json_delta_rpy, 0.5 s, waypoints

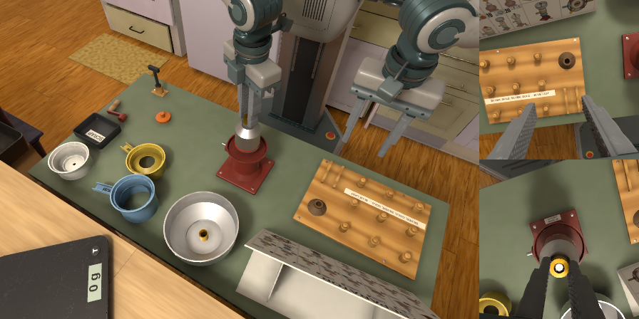R 540 60 210, 0 0 -100, 44 90 0, 24. L 511 311 246, 0 0 -100, 1 -100 0, 63. Base. Camera 970 275 716, -51 -28 -82, -50 87 2

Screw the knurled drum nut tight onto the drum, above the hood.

{"right": {"position": {"x": -0.6, "y": -0.5, "z": -0.8}, "rotation": {"roll": -0.5, "pitch": -0.1, "yaw": -67.9}, "grip": 0.15}, "left": {"position": {"x": 0.2, "y": -0.1, "z": -0.1}}, "base": {"forward": 0.0, "left": 0.1, "turn_left": 0.0}}
